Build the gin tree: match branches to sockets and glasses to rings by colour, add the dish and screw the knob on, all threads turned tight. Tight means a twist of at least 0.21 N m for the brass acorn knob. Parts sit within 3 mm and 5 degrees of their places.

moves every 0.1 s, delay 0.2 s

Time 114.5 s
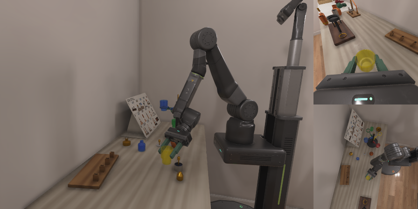C509 R512580433444553437425500566052e557456484

R513482550500512501500
R513483550500512501500
R513484550499511500500
R513485551500511500500
R513486551500512500500
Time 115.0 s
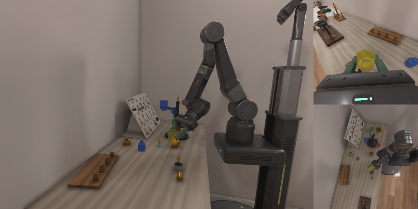C509 R520570460431553450441500581052e572446500

R513486551500512500500
R513487552500512500500
R513488552500512500500
R513489552500512500500
R513490552501512499500
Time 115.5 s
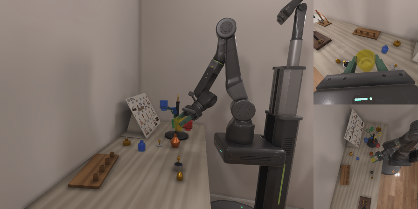C509 R529562488422552465460501592052e593439510

R513491553501513499500
R513492554500513500500
R514493554500512500500
R514494554500512500500
R514495554500513500500
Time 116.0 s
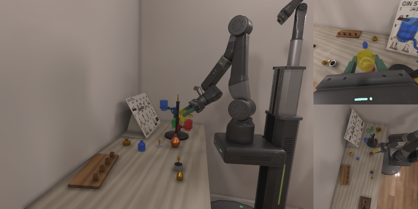C509 R538557516416552484482502598052e610436508

R514497554500513500500
R514498554500512500500
R515499554501512500500
R515500553501512500500
R514500552500512500500
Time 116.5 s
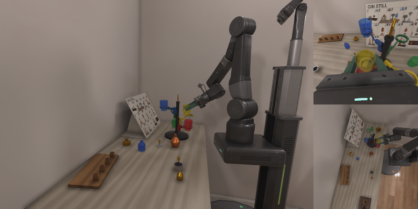C509 R547554545415552503505502600052e613436512

R513502550500511500500
R513504546500510500500
R510508535500508499500
R506509522500506499500
R503506510
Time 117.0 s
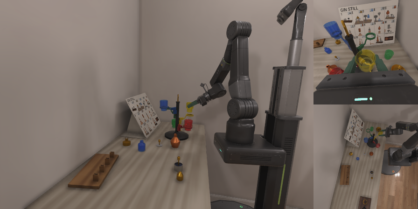C509 R556555572417552520525503597052e613438524

hold
hold
hold
hold
hold
R499500498
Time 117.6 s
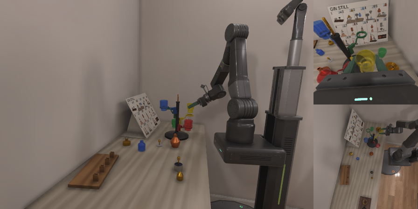C509 R558558578418552524530502595052e612439529

R499500497
R499500498
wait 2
R500505499501500501500
R500511500
R500514500
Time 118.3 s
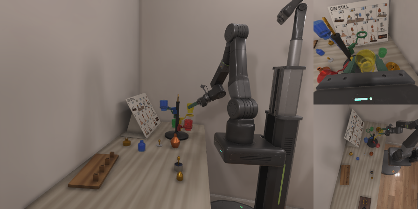C509 R558558578418552524530503595052e612439529

R500515499
R500515499
R500513499
R500507499
hold
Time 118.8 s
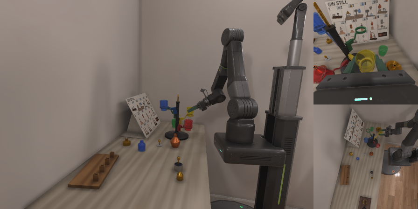C509 R558566578418551525530502595052e611444541

hold
R500500499500500500520
hold
hold
hold
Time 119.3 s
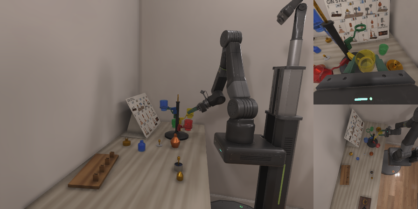C509 R558568578418551525530502595052e611445544

hold
hold
hold
hold
R506486497
R511473497500500500510
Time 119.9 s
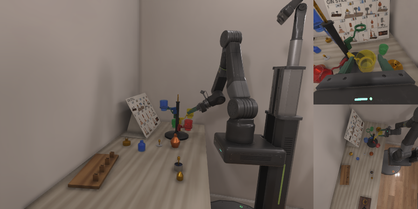C509 R558568578418551525530502595072e611445545

R507467507501501500500
R497469521501502500500
R485484534500502499500
R476501543500502499500
R474514546500501499500
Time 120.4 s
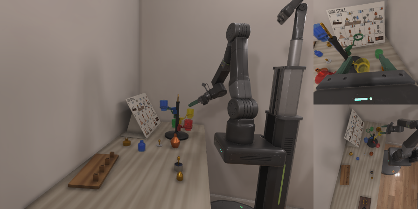C509 R559554583418551527532501595082e614439528

R477522544500499499500
R480530539500498498500
R482536533500497498500
R482542520501496499500
R481546506501495499500
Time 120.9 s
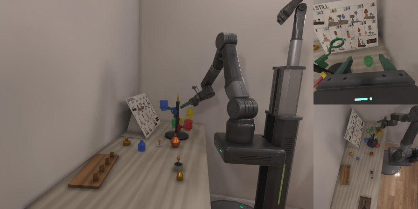C509 R547565608420554525530501595082e606448549

R484539497501496500500
R489527493501497501500
R495514495
hold
hold
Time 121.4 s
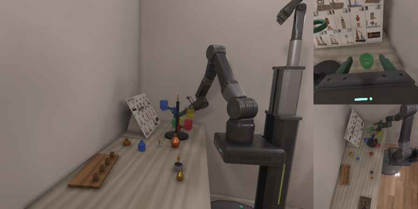C509 R539585610418554520523500597082e597463569

hold
R500499499
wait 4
R496507501
R492515502
R490521502500500499500
R490522502
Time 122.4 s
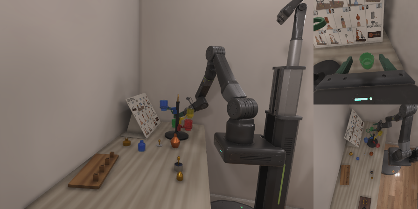C509 R538586610418554520523500597082e596465571

R491519502
R493515501
R496508500
hold
hold
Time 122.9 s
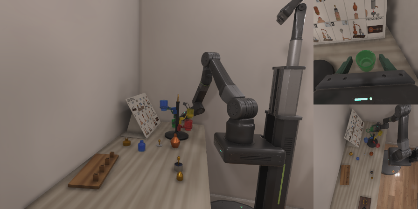C509 R533597612418555519523500597082e591474578

R501499499500500500460
R501499499500500500460
R500499499500500500460
hold
R500500499500500500460
R501500499500500500460
R501500499500500500490
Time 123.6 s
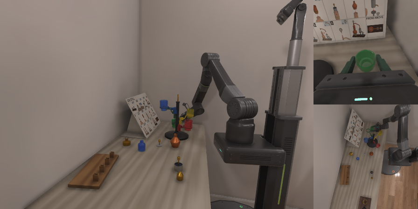C509 R533598612419555520523500597053e591474579

R500500499500500500490
R500500499500500500490
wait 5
R500486499500499500500
R499471497
R497459493500497500500
R495452490500495500500
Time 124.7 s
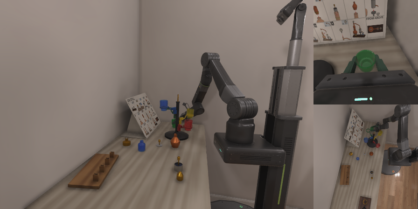C509 R533596612418554519523501597052e591473577

R494449488500494500500
R493449486500494500500
R492449485499493500500
R491449484499493500500
R489451482499492499500
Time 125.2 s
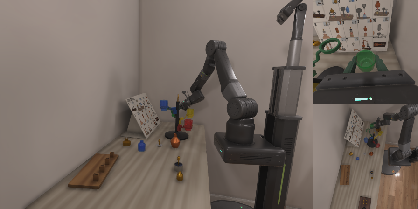C509 R530571607417555512514501599052e594455558

R486455477499492499500
R482469467499492500500
R480485460499492500500
R484500467499494500500
R490509479499496500500
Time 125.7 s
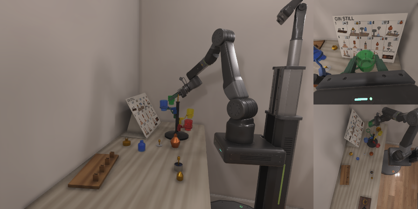C509 R522547595417556498500503600052e597444538

R496508490500498500500
hold
hold
hold
R500505499
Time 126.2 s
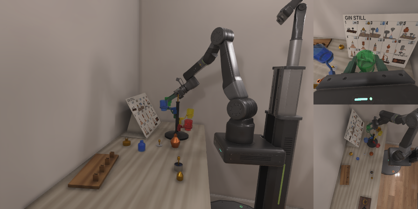C509 R517548585418556492493504600052e595444535

R500511499
R500514500
R500515499
R500515499
R501512499
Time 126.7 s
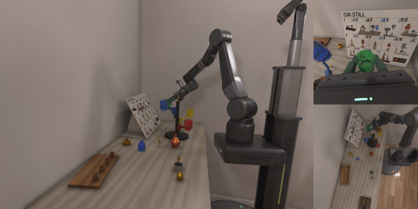C509 R517554586418556492493503600052e593445538

R501507499
hold
hold
R501500499500500500520
hold
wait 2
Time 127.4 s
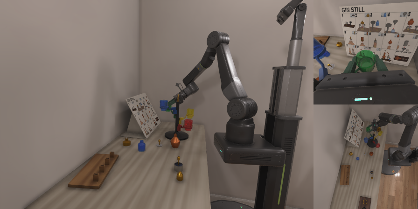C509 R517558585418556492493504600052e591448542

hold
hold
R500499499
hold
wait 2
R506487499
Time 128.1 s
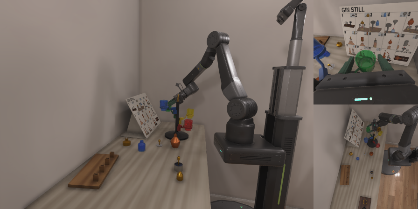C509 R517558585418556492493504600072e591448542

R514475501501500500462
R524472507501502500500
R532478514500505500500
R537496521500508500500
R538516525501510500500
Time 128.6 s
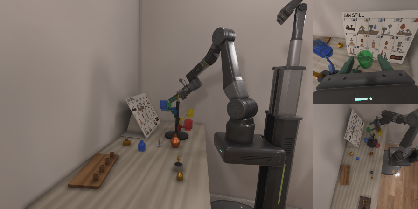C509 R525549588417556495496503600072e597444536

R536527526501511500500
R535530526501512501500
R535532523501512501500
R535535521501512500500
R532538518501513499500
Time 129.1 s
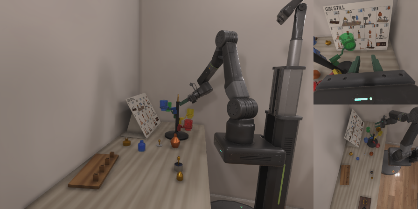C509 R545560601417555512516502599034e604446544

R529541515501514499500
R526544511501514499500
R523544508500513499500
R518536506500511499500
R512525504500508499500
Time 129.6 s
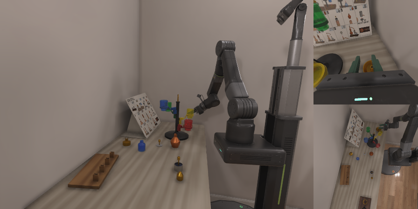C509 R562582609424556533540501592034e610456564

R506513501
hold
hold
hold
R494511503501500500500
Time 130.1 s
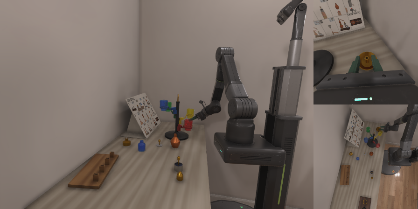C509 R567592611428556540548501588034e614465574

R489522506
R488526507
R490522505
R494512502
R498503500
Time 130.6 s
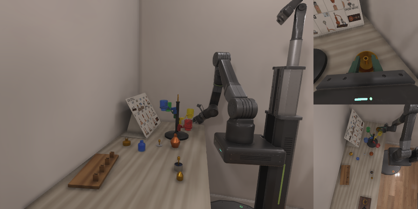C509 R563601614428556540548500588034e611472581

hold
R500500499500501500466
hold
hold
R500499499
hold
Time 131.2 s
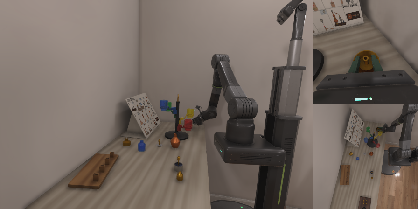C509 R562603614428556541549500587034e610476584

hold
hold
hold
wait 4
R500485498500499500500
R499470496500498500500
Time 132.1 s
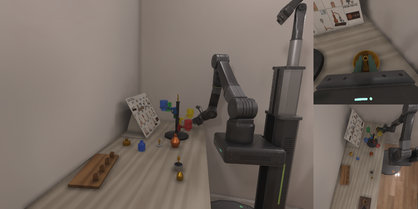C509 R562603614428556540549500587015e610476584

R498458491501497500500
R496452488501495500500
R495449484500493500500
R494449482500492500500
R494449481500492500500
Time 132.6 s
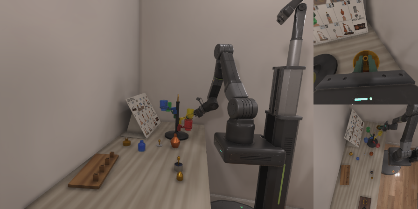C509 R560583610425556536543499590015e610461569

R492449479500492500500
R490450477500492500500
R489452475500492500500
R487453473500493501500
R485455472499494501500
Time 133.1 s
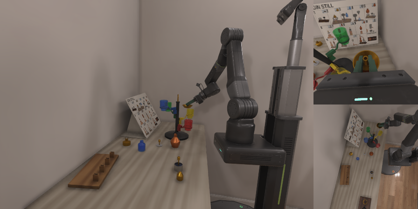C509 R556555599421556524529499596015e610443539

R483457470499494500500
R481459467500493500500
R480462464501493500500
R479466461500493501500
R478475457499492501500
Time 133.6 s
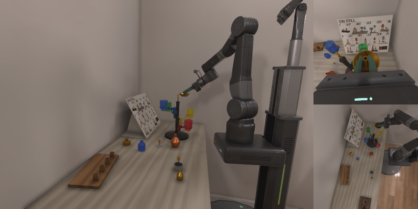C509 R546532583419556514517500599015e615436510

R478486456500491500500
R483498465500493500500
R489507478500496500500
R495507490
R499503497500499500500
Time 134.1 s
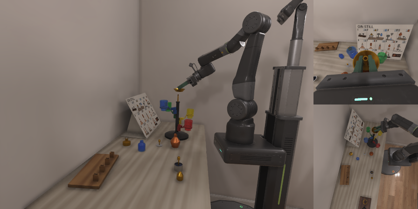C509 R535524562417556503504500600015e623436495

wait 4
R500500500
hold
hold
hold
R499505500
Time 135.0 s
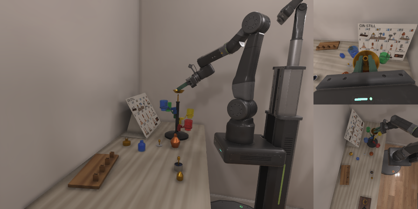C509 R534525561417556502502500600015e622436495

R498511500
R498516500499500501500
R499518499
R500521499500500500500
R500522499
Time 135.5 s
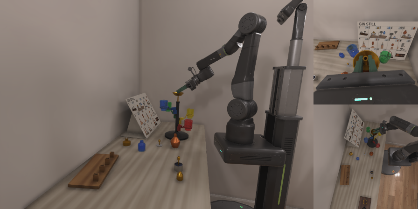C509 R534531561417556502502501600015e619435499

R500519500
R500514499
R500507499
R500502499
hold
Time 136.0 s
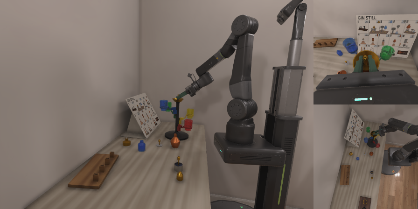C509 R534540561417556502502500600015e614436507

hold
R500501499500500499517
hold
hold
hold
